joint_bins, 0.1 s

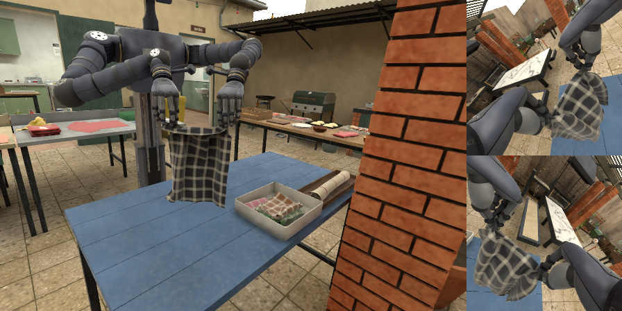R joints 55 26 -55 107 19 -97 65, 594 -113 388, 15 -2 -99, 97 -20 15, 0, tips 16 40 125, 21 50 126, 9 52 127, -13 47 122, -28 49 109. L joints 97 25 -110 77 100 -30 1, 661 26 387, 9 -11 -99, -66 74 -14, 0, tips 13 -43 123, 21 -49 125, 3 -49 126, -12 -47 122, -28 -49 110. Torso joints 915. Base. Camera 1284 -370 529, -77 55 -32, 56 82 4

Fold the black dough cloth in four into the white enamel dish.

126 126 125 130 124 122 136 0 128 128 128 128 128 128 128 128 128 128 128 128 128 128 128 123 130 133 126 134 126 113 0 128 128 128 128 128 128 128 128 128 128 128 128 128 128 128 128 128 128 128
